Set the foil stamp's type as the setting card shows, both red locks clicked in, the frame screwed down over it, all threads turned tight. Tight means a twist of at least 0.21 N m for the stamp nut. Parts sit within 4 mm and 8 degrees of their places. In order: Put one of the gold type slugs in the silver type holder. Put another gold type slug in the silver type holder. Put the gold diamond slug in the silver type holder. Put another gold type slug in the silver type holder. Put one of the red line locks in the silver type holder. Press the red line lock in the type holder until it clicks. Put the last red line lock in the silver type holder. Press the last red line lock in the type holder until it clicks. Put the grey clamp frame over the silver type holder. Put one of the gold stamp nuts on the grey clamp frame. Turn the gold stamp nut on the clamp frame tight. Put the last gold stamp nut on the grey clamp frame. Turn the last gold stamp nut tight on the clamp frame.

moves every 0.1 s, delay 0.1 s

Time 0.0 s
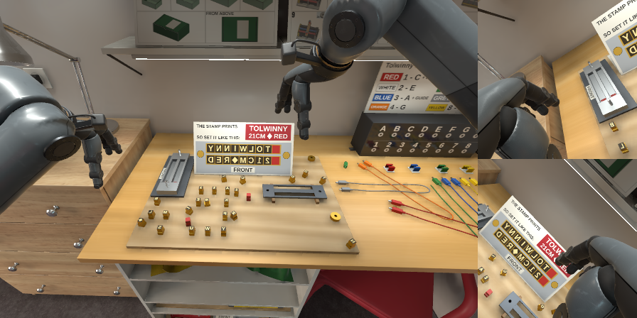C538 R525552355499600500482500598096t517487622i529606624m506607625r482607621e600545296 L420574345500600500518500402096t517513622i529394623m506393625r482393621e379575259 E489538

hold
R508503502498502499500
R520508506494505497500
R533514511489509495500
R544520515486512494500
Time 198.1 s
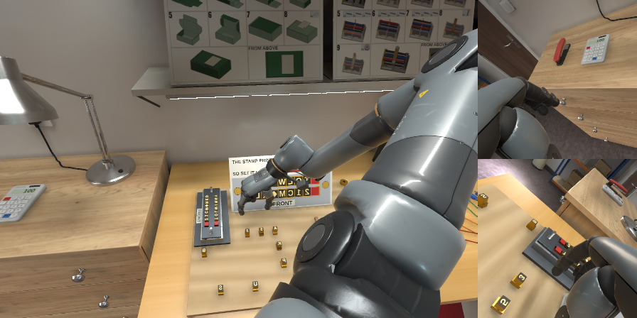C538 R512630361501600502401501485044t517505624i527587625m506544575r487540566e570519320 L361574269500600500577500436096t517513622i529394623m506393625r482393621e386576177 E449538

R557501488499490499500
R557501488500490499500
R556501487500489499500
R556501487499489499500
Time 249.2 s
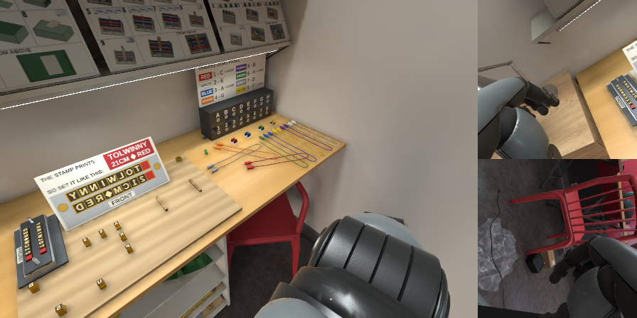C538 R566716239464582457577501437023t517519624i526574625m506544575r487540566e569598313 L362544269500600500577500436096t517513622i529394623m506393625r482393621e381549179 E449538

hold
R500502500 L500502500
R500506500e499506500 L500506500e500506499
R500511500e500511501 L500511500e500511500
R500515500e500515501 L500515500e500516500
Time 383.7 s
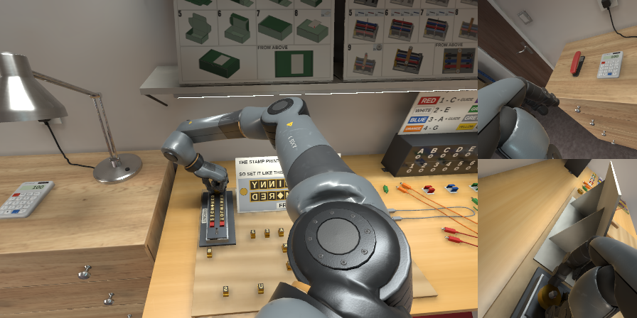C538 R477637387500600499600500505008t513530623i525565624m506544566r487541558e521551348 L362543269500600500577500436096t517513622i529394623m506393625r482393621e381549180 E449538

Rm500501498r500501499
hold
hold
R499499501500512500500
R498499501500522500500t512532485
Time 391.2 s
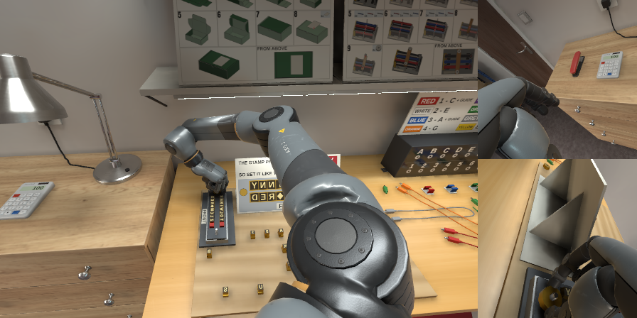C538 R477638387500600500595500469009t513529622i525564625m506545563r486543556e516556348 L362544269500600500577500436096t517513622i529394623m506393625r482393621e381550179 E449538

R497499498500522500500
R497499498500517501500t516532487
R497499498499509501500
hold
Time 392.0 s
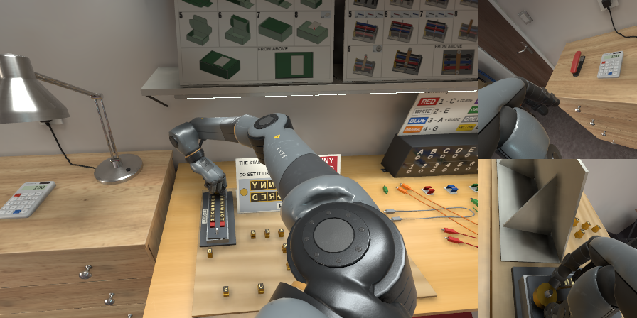C538 R476638386499600499582500442006t515532622i525563625m506545563r486543556e514559348 L362544269500600500577500436096t517513622i529394623m506393625r482393621e381550180 E449538

Rt500499500i500501500
Rt501499500i500501500
Rt501498500i500501500
R501500502t501498500 L500500500
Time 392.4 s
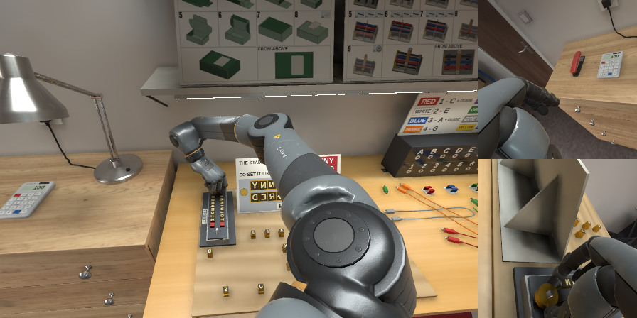C538 R476638387499600499581500442010t514530622i525567625m506545563r486543556e514559347 L362544269500600500577500436096t517513622i529394623m506393625r482393621e381550180 E449538

Rt502491500i500506499m500499504r500499504 L500500499
Rt503491501i501507499m500500506r500499505
Rm500500506r500500506
Rt501498501i500501500m500500506r500499506
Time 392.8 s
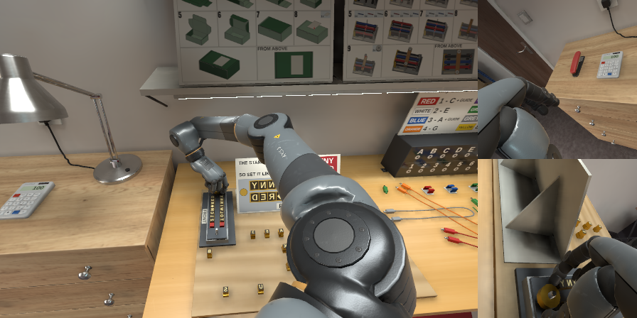C538 R476638387499600499581500442019t516522623i526572625m506545566r487542559e514559347 L362544269500600500577500436096t517513622i529394623m506393625r482393621e381550179 E449538

R501497500500497500500i500498500m500500505r500499505
R501491500501494500500m500499505r500499504
R500487499501488500500
R497486496500480500500
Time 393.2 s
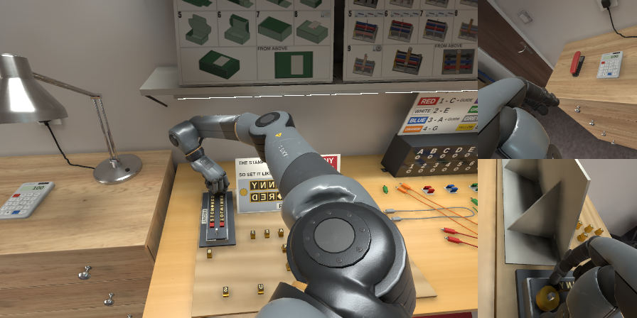C538 R476636387499600500584501445022t517520624i526572624m506544573r487541565e515558347 L362544269500600500577500436096t517513622i529394623m506393625r482393621e381550179 E449538

R493488492500474500500
R487491487500469500500
R484495485500466499500
R484498485500465499500
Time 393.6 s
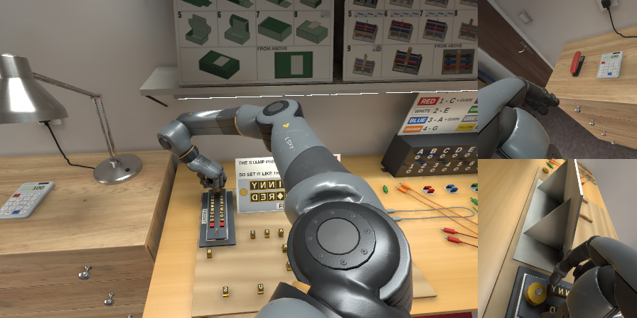C538 R473631384499600500598501480021t517520624i526572624m506544575r487541566e518552348 L362544269500600500577500436096t517513622i529394623m506393625r482393621e381550179 E449538

R487499487500470500500
R490499489500477500500
R494500493500485500500e499493500
hold
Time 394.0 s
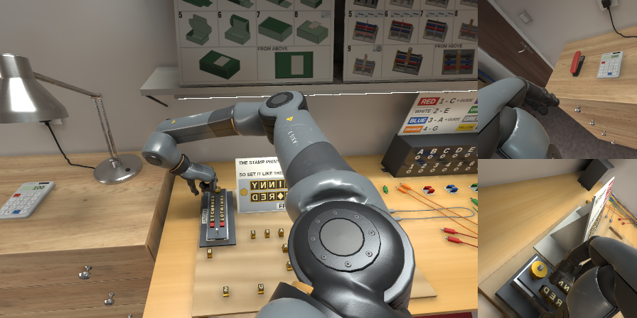C538 R467630378500600500597501526021t517520624i526572624m506544575r487541566e519548348 L362544269500600500577500436096t517513622i529394623m506393625r482393621e381550180 E449538

R499500500499499500500
hold
R500500500500500500500
Rt500499500i500502501m500500501
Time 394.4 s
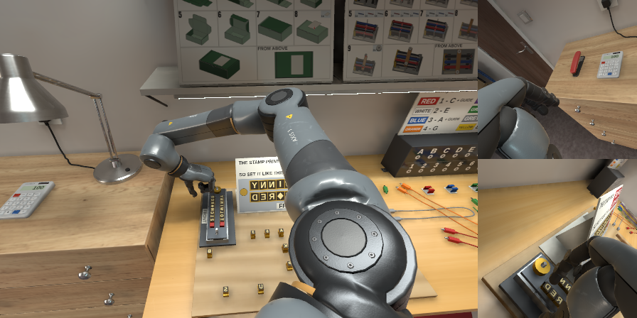C538 R466630377499600499595501531021t517520624i526572624m506544575r487541566e519546348 L362544269500600500577500436096t517513622i529394623m506393625r482393621e381550179 E449538

Rt500492501i501510502m500501512
Rt499481501i502518502m500511532
Rt500473499i503527499m500540546
Rt500475497i502524497m500560536
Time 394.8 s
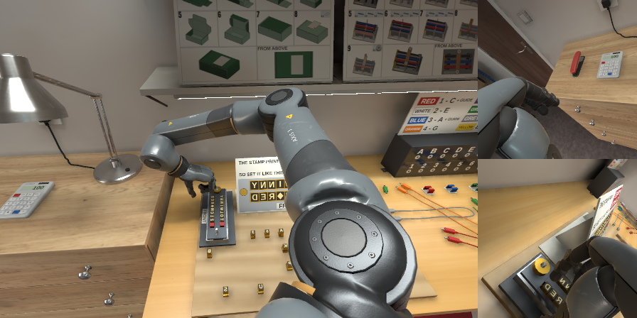C538 R466630377499600499595501531034t517513625i527582627m506544589r487541566e519546348 L362544269500600500577500436096t517513622i529394623m506393625r482393621e381550179 E449538

Rm500545518
Rt500492498m500529502
hold
hold
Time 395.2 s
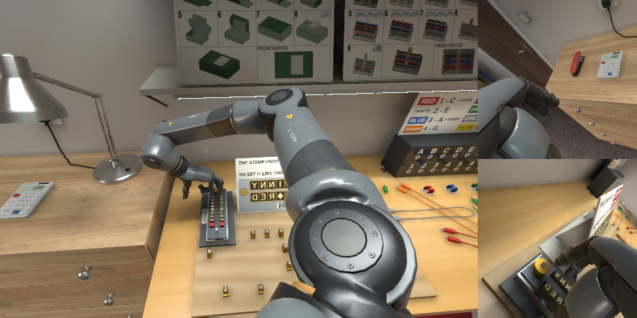C538 R466630377499600499595501531096t517488622i529606624m506601625r487541566e519546348 L362544269500600500577500436096t517513622i529394623m506393625r482393621e381550179 E449538

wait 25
Rt500504501m500499500
R502500501t500513502i499494501m500494500
R503500503500499500500t500517502i499489501m500488500
R505500505500498500500t500515501i499489501m500488500
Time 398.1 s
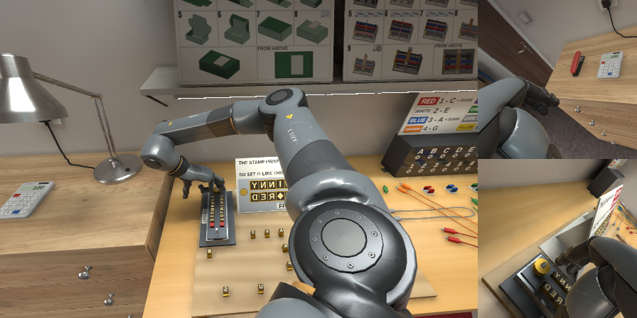C538 R466630377499600499595501531096t517492623i529604624m506605625r487541566e519546348 L362544269500600500577500436096t517513622i529394623m506393625r482393621e381550179 E449538

R507501507500497500500t500511500i499488500m500488500
R510502510500496500500t500511500i499489500m500488500
R512502512500495500500t500514500i499489500m500488500
R513502514500495500500t500507500i499489500m500488500
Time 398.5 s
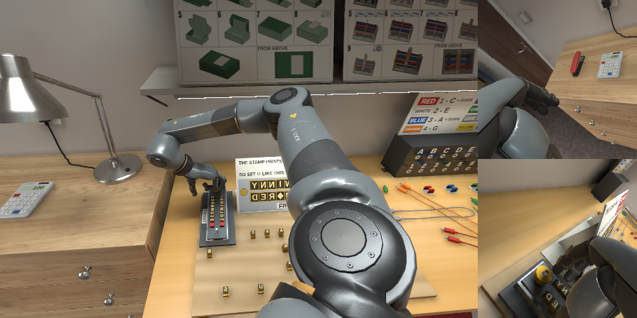C538 R470631381500600499593501536063t517509624i527588625m506589625r487541566e522546348 L362544269500600500577500436096t517513622i529394623m506393625r482393621e381550179 E449538

R513502514500495500500t500503500i499489500m500488500
R511502512500496500500t500502500i500495500m500495500
R509502508500497500500i500495500m500495500
R506505505500498500500t500503500
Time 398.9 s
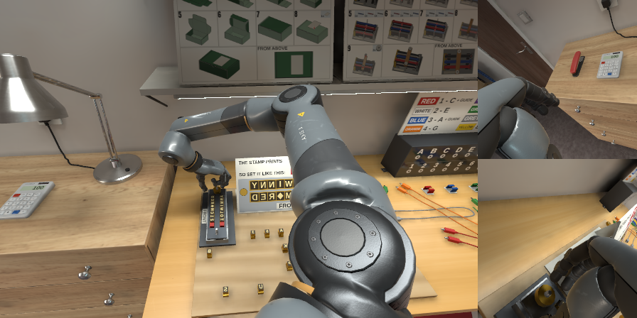C538 R475632386500600499591501542043t517516624i526576625m506575625r487541566e526545348 L362544269500600500577500436096t517513622i529394623m506393625r482393621e381550179 E449538

R502508502m500498500
R500510501t501510498i500494499m500495499r500500498
R500510500t500502500i500499500m500499500r500499500
R500508500i500501500m500501500r500500501
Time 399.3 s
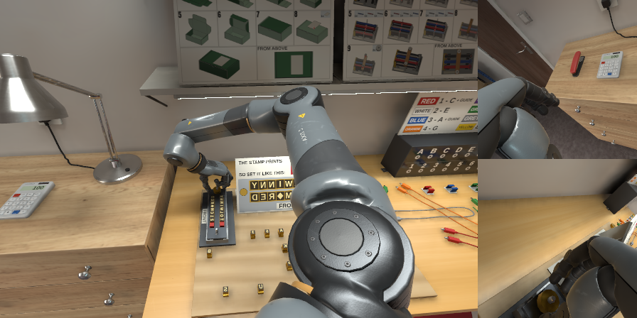C538 R476635388500600499590501544035t517521624i526572625m506573624r487541566e526546348 L362544269500600500577500436096t517513622i529394623m506393625r482393621e381550179 E449538

R500506500
Rm500501500
hold
R500500500
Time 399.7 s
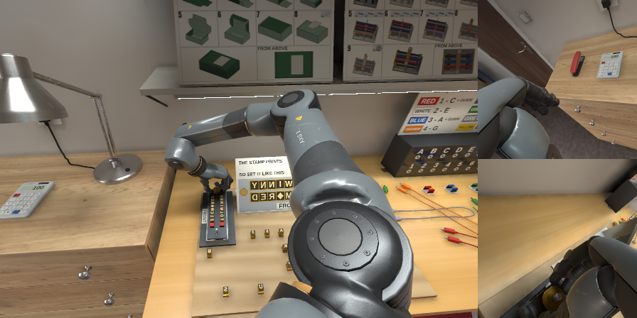C538 R476638388500600499590501544035t517521624i526573625m506573624r487541567e525547348 L362544269500600500577500436096t517513622i529394623m506393625r482393621e381550179 E449538

hold
Rt500504500i500497500m500498500
Rt500506500i499494500m500495500
Rt500506500
Rt500505500i499494500m500495500
Rt500505500i499494500m500495500
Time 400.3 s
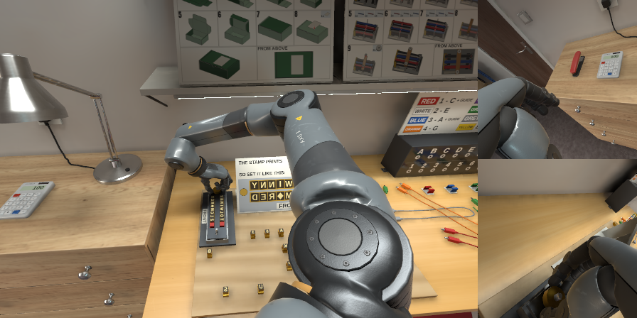C538 R476638388500600499590501544025t517527624i525568625m506569624r487541567e525547348 L362544269500600500577500436096t517513622i529394623m506393625r482393621e381550179 E449538

Rt500502500i499494500m500495500
Rt500507498i500496499m500498499
R500500499t502520493i499490496m500492496r500500497
Rt504533487i499484494m500487494
Rt504535484i499482493m500484493r500500497
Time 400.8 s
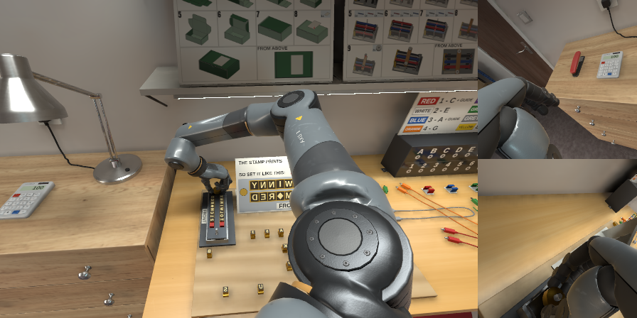C538 R476638388500600499590501544019t517529623i525565625m506566624r487541565e525547348 L362544269500600500577500436096t517513622i529394623m506393625r482393621e381550179 E449538

Ri498481493m500484493r500500497
R501499499501501500500t504534485r500500497
R501499499500510500500r500500497
R501499499500518500500r500500497
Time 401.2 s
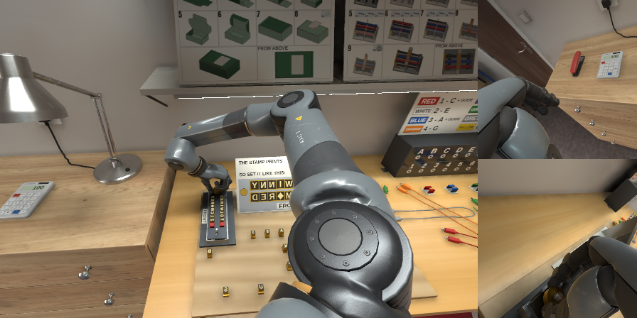C538 R476638388500600500591500542018t517531623i525565625m506566624r487541562e525547348 L362544269500600500577500436096t517513622i529394623m506393625r482393621e381550179 E449538

R501499499500514500500
Ri499483494m500483493r500501497
hold
R501499497500501500500
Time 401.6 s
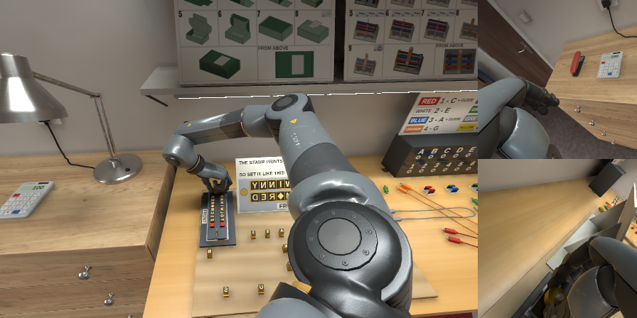C538 R477638388500600500596500527018t515531623i525563624m506567624r487541558e523549348 L362544269500600500577500436096t517513622i529394623m506393625r482393621e381550179 E449538

Rm500482492r500501499
R501499498500502500500
R501499498500510500500
R501499498500518500500
R501499497499514500500
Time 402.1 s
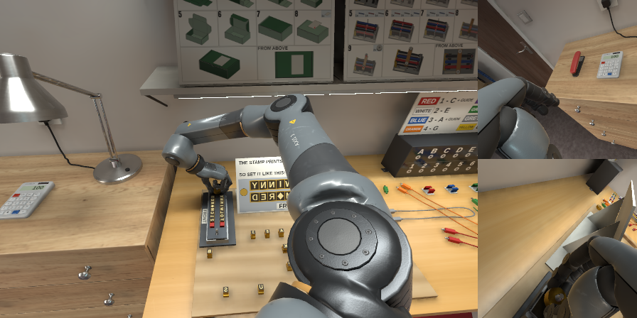C538 R476638388500600500598500521018t514531623i525563624m506567624r486542557e522550348 L362544269500600500577500436096t517513622i529394623m506393625r482393621e381550179 E449538

R501499497t510534485m500481492
hold
hold
R501499497500510500500
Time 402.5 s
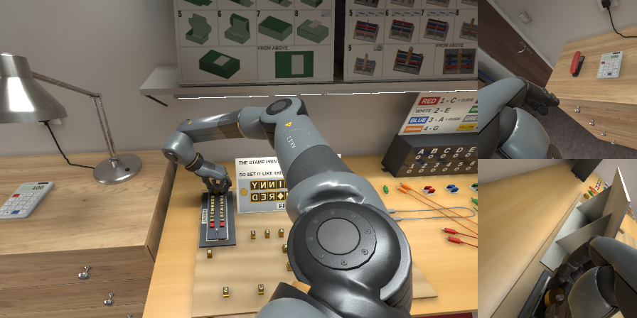C538 R477638388500600499600501510018t513531623i525563624m506567624r486542557e520551348 L362544269500600500577500436096t517513622i529394623m506393625r482393621e381550179 E449538

R501499497500517500500
R501499497500513500500t511534485
hold
R501499496
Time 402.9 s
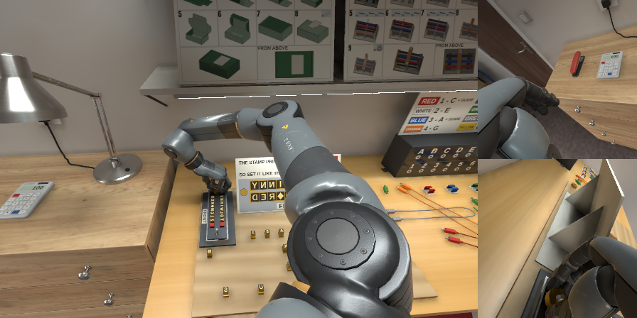C538 R477638388499600500600501495018t512531623i525563624m506567624r486542557e518553347 L362544269500600500577500436096t517513622i529394623m506393625r482393621e381550179 E449538

hold
Rt513534485
R501499496499506500500
R501499496500511500500
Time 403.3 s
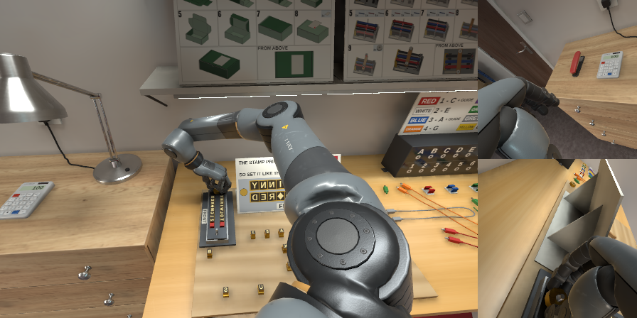C538 R477638389499600500600501494018t514530623i525563624m506567624r486542557e518553347 L362544269500600500577500436096t517513622i529394623m506393625r482393621e381550179 E449538

R501499496500509500500
hold
Rt501529486m500481491
hold
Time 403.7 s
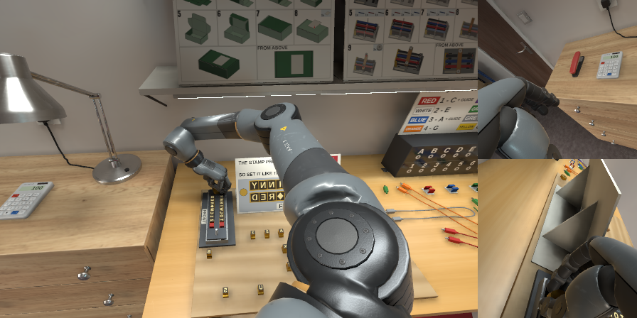C538 R477638389499600500599501485012t524534623i525560624m506566624r486542557e517554347 L362544269500600500577500436096t517513622i529394623m506393625r482393621e381550179 E449538

Rt499522491i499490497m500485494
Rt499508498i500497499m500495499
Rt500499500i500501500m500501500
Rt500499500i500501500m500501500
Rt500499500i500502500m500502500
Rt500499500i500501500m500502500
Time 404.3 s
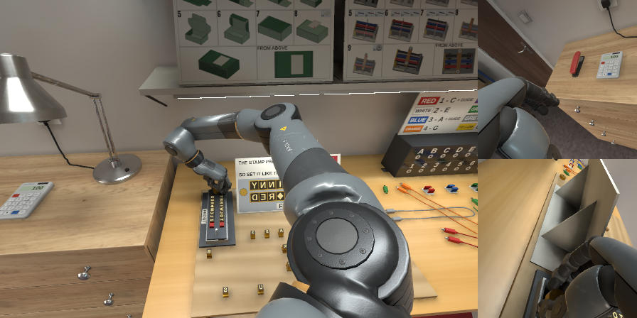C538 R477638388499600500599501484018t525531623i525564624m506568624r486542557e517554347 L362544269500600500577500436096t517513622i529394623m506393625r482393621e381550179 E449538

Rt498494499i500504499m500506500r500499501
Rt495490500i501508500m500507500r500499505
Rt492489500i501509500m500504500r500498506
Rt494494500i501506500m500501500r500498506
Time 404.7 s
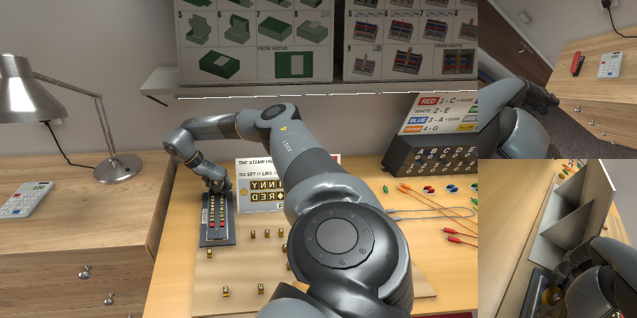C538 R477638388499600500599501484032t522523623i526570624m506574624r487541560e518554348 L362544269500600500577500436096t517513622i529394623m506393625r482393621e381550179 E449538

Rt497499500i500501500m500499500r500499505
hold
hold
R500489500r500500501
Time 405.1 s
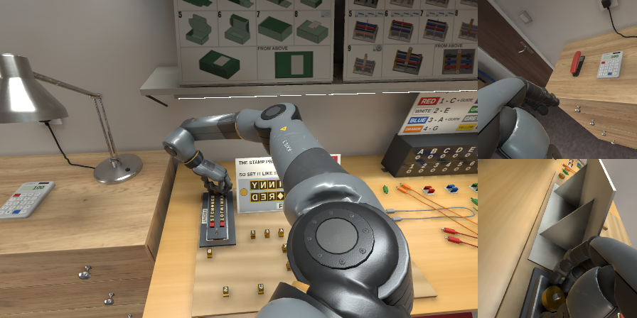C538 R477638388499600500599501484037t517520623i526573624m506573624r487540566e517554348 L362544269500600500577500436096t517513622i529394623m506393625r482393621e381550179 E449538

R500480496500499500500t499500500
R498480478500495500500
R498485459500491500500
R506489453500487500500
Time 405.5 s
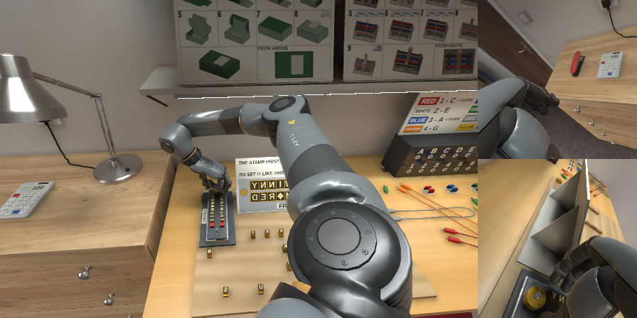C538 R476631382499600500599501489036t517520623i526573624m506573624r487540566e521550348 L362544269500600500577500436096t517513622i529394623m506393625r482393621e381550179 E449538

R515491455499485500500
R520492457499484499500
R523493459499483499500
R526493460499482500500
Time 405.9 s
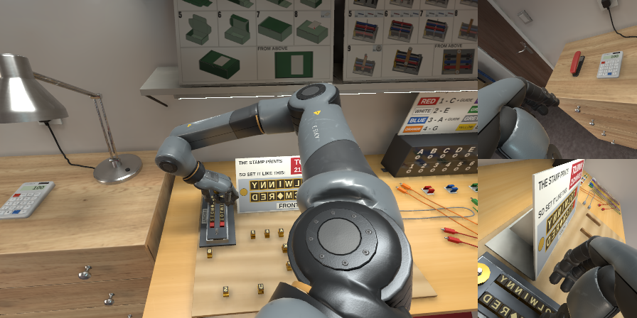C538 R482627362499600500599501512036t517520623i526573624m506573624r487540566e533544347 L362544269500600500577500436096t517513622i529394623m506393625r482393621e381550179 E449538

R528493462499482500500
R531493464499482499500
R532494466499482499500
R528495473500485499500
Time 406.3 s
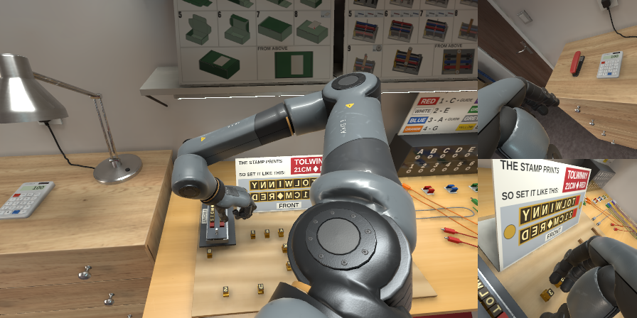C538 R494623346499600499592501539036t517520623i526573624m506573624r487540566e547538343 L362544269500600500577500436096t517513622i529394623m506393625r482393621e381550180 E449538

R520496482500489499500
R510498491499494500500
R503500498
hold
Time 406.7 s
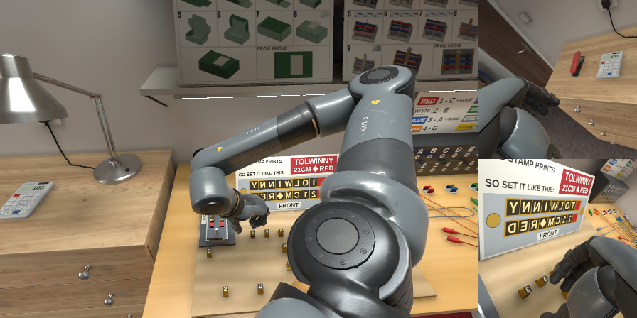C538 R501622339499600499585501552036t517520623i526573624m506573624r487540566e556534338 L362544269500600500577500436096t517513622i529394623m506393625r482393621e381550180 E449538

hold
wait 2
Rt500499501i500502501m500499500
Rt500492502i501510502m500491496
Rt500481502i502521502m500479480
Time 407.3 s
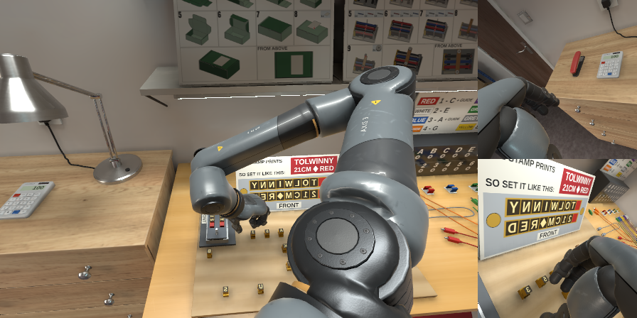C538 R502622339499600499585501552037t517520623i526574625m506573624r487540566e556534338 L362544269500600500577500436096t517513622i529394623m506393625r482393621e381550179 E449538

Rt500473499i502526499m500473462
Rt500475497i502522497m500481458
hold
Rm500498490
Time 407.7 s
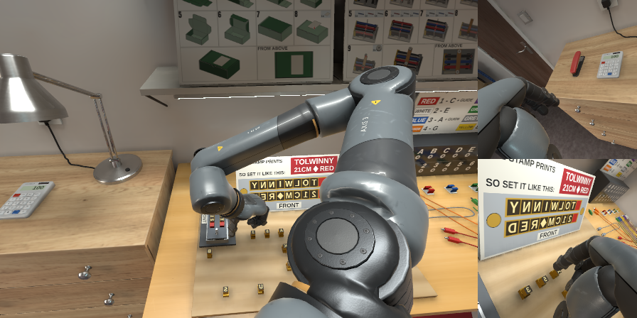C538 R502622339499600499586501552062t516494624i528600625m506545588r487540566e556534338 L362544269500600500577500436096t517513622i529394623m506393625r482393621e381550179 E449538

Rm500500496
hold
B499500496
B496500484
